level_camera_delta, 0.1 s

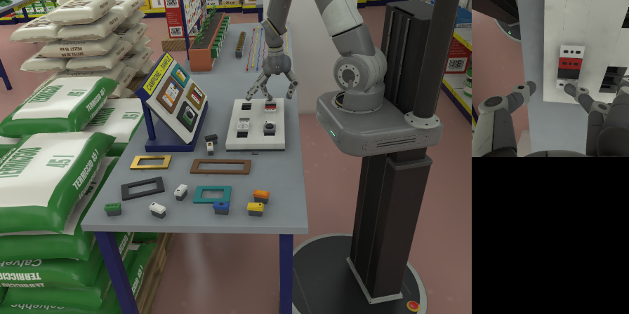R 131 695 1506, 6 100 -1, -99 6 9, 54, tips 0 -40 175, 30 124 158, 0 37 178, -30 121 160. Base. Camera 773, -4 55 84, 100 7 0

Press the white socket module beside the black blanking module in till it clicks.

R501510499500500500501t500499500i500500500m500500500r500505496 B500500500
